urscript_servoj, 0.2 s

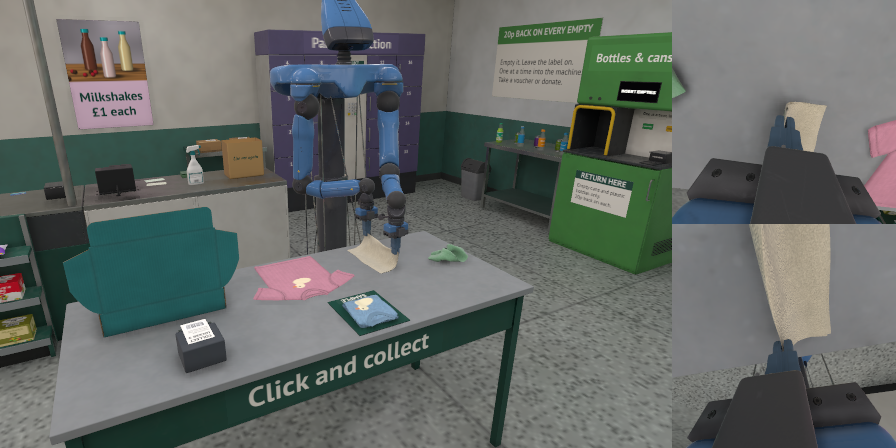R joints -43 -11 111 -2 -98 43, 299 -21 82, 4 -1 -100, 0 -100 1, 2. L joints -28 26 65 -1 -88 28, 540 -21 82, 4 0 -100, 0 -100 0, 2. Torso joints 806. Base. Camera 1973 -1012 830, -84 42 -34, 45 89 -1
servoj([-0.7535, -0.1925, 1.9341, -0.0357, -1.7150, 0.7440]) # right
rq_move(249) # right
servoj([-0.4830, 0.4472, 1.1330, -0.0179, -1.5417, 0.4860]) # left
rq_move(249) # left
set_torso([0.806])
set_base([0.000, 0.000, 0.0000])

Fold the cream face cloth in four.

servoj([-0.7896, -0.1581, 1.8556, -0.0253, -1.6749, 0.7830]) # right
rq_move(254) # right
servoj([-0.4504, 0.4349, 1.1034, -0.0178, -1.5092, 0.4543]) # left
rq_move(254) # left
set_base([0.000, 0.000, -0.0001])
